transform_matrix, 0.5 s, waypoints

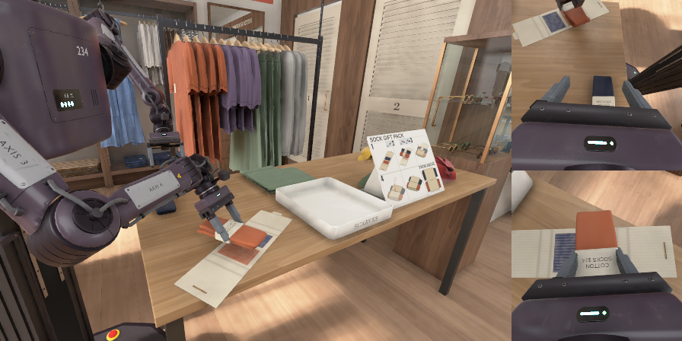R 446 75 65, 55 -26 -79, -42 -91 0, 66. L 174 339 175, 30 -62 -72, -90 -44 1, 100. Base. Camera 522 -526 465, -2 94 -34, 100 3 2
right matrix: 0.716 -0.425 0.554 0.446 -0.335 -0.905 -0.262 0.075 0.613 0.002 -0.790 0.065; gripper: 0.066
left matrix: 0.327 -0.896 0.300 0.174 -0.647 -0.443 -0.621 0.339 0.689 0.009 -0.724 0.175; gripper: 0.100
base: 0.000 0.000 0.000

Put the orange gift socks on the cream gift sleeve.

right matrix: 0.690 -0.479 0.543 0.459 -0.377 -0.878 -0.295 0.058 0.618 -0.001 -0.786 0.054; gripper: 0.058
left matrix: 0.384 -0.863 0.328 0.123 -0.660 -0.505 -0.557 0.363 0.646 -0.003 -0.763 0.079
